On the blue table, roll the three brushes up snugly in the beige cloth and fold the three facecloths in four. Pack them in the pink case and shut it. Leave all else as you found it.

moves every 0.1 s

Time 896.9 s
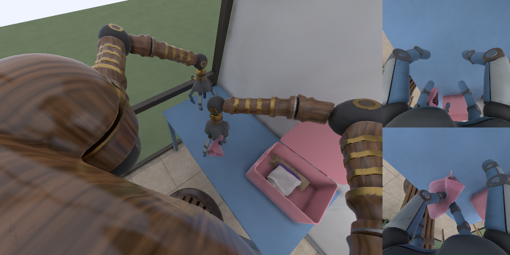C559 R538679339515598487572480434007t500487679i616500677m501514679r385500677e612572301 L521679414512598483523514596109t500564679i564500679m500436679r436500679e428562383 E535558

R506482501503503502500
R507481501502502503500
R506482501502502503500
R506483501502502502500
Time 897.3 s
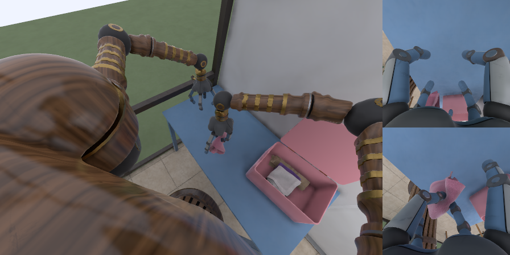C558 R541672340511599490570485430007t500487679i616500677m501514679r385500677e618568298 L521679414512598483523514596109t500564679i564500679m500436679r436500679e428562383 E535558

R504489500
R501495499501501500500
hold
R500499498500500500500
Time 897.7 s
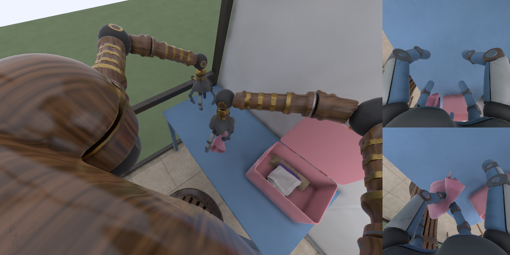C559 R541670341511599491569486429007t500487679i616500677m501513679r385500677e620566297 L521679414512598483523514596109t500564679i564500679m500436679r436500679e428562383 E535558

hold
hold
hold
R500498499
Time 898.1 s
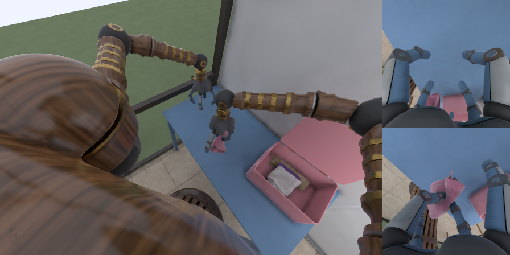C558 R541670340511599491570486430007t500487679i616500677m501513679r385500677e620566297 L521679414512598483523514596109t500564679i564500679m500436679r436500679e428562383 E535558

hold
hold
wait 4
R504498500501506500500
R508498501502511500500
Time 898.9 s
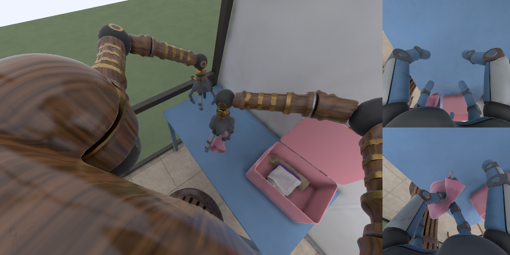C559 R542670341511599491567486427007t500487679i616500677m501513679r385500677e620566297 L521679414512598483523514596109t500564679i564500679m500436679r436500679e428562383 E535558

R510498502503513501500
R509498502503513501500
R509498502502513500500
R509498502502512500500
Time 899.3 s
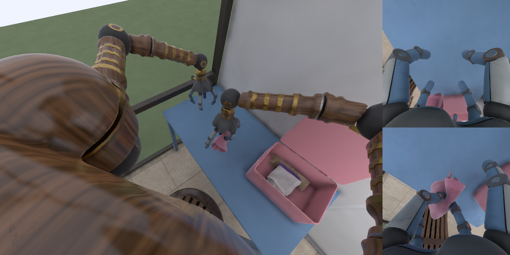C558 R546670342508599493551490415007t500487679i616500677m502513679r385500677e624567294 L521679414512598483523514596109t500564679i564500679m500436679r436500679e428562383 E535558

R509497502503512500500
R509497502503513500500
R509498502503513500500
R509499502502513500500
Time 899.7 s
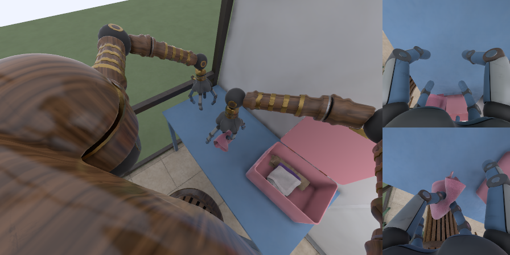C558 R550670344507600495534493406007t500487679i616500677m503513679r385500677e627567291 L521679414512598483523514596109t500564679i564500679m500436679r436500679e428562383 E535558

R509498502502513500500
R509497502503512500500
R509498501503512500500
R508498500502513500500
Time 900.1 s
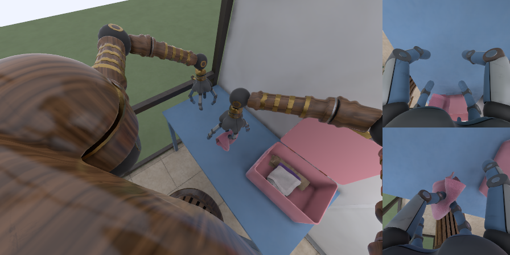C558 R554670346506600497515497401007t500487679i616500677m504513679r385500677e630567288 L521679414512598483523514596109t500564679i564500679m500436679r436500679e428562383 E535558

R508498499502513500500
R509498499503513500500
R509498498503513500500
R508498499502512500500
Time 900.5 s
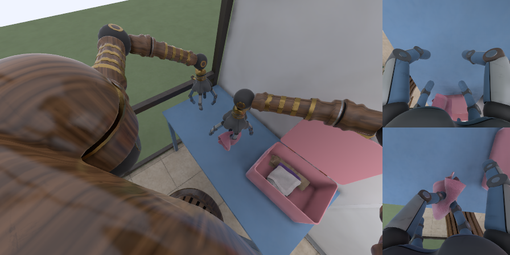C558 R557670346506600500494500400007t500487679i616500677m504513679r385500677e633568286 L521679414512598483523514596109t500564679i564500679m500436679r436500679e428562383 E535558

R508498499502512500500e505509494
R509498499502513500500
R509499499502513500500
R508499499503513500500
